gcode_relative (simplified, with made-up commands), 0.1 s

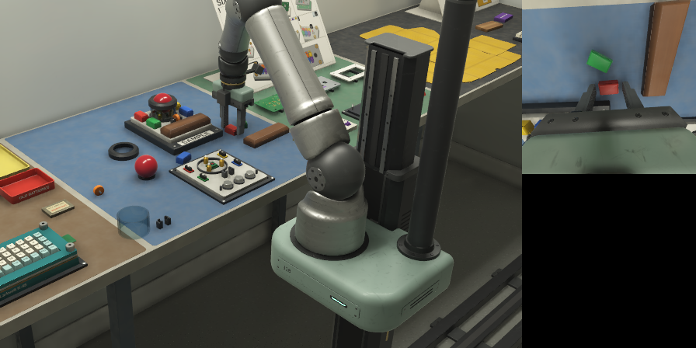R -158 -515 19, 0 0 -100, -5 100 0, 49. Base. Camera 1028 763 883, -62 -61 -50, -71 70 3

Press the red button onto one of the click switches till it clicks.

G91 G1 X-0.1 Y0.1 Z-1.0
